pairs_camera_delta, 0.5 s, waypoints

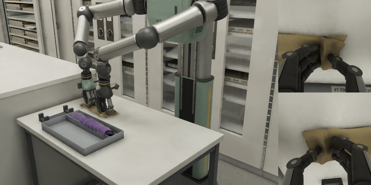R -286 59 1738, 3 94 33, 67 23 -71, 16, tips 0 -16 144, 23 24 147, 0 18 147, -23 24 146. L -176 99 1622, 1 94 35, 68 25 -70, 20, tips 0 15 145, 23 -23 147, 0 -22 147, -23 -15 147. Base. Camera 662, -2 -94 -34

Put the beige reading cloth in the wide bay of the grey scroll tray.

R: position x=-1 y=+4 z=+4 rotation rx=+0.5 ry=+0.1 rz=+0.1 grip=-8 thumb thumb_x=+0 thumb_y=+8 thumb_z=+0 index index_x=+0 index_y=-1 index_z=+0 middle middle_x=+0 middle_y=-1 middle_z=+0 ring ring_x=+0 ring_y=+0 ring_z=+1 | L: position x=+2 y=+6 z=-1 rotation rx=-0.5 ry=+0.2 rz=-0.4 grip=-9 thumb thumb_x=+0 thumb_y=-9 thumb_z=+0 index index_x=+0 index_y=+1 index_z=+0 middle middle_x=+0 middle_y=+1 middle_z=+0 ring ring_x=+0 ring_y=+1 ring_z=+0 | base forward=+0 left=+0 turn_left=+0.0
